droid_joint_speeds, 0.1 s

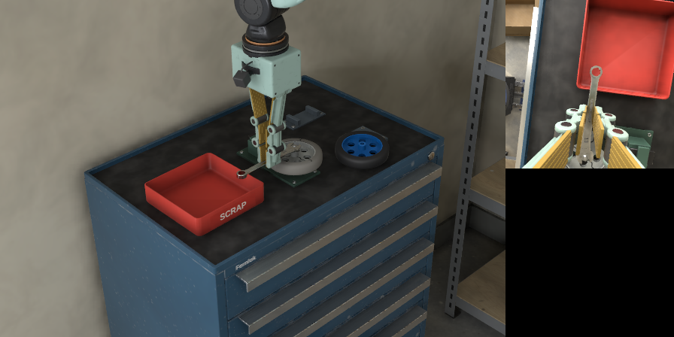R joints -14 45 78 0 57 -76, 909 226 85, -1 0 -100, 100 1 -1, 13. Torso joints 152. Camera -209 1211 1001, 65 -54 -54, -66 -75 -3

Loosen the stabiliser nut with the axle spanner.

[-0.07, -0.02, 0.01, 0.00, 0.00, 0.07, 1.00, 0.000]
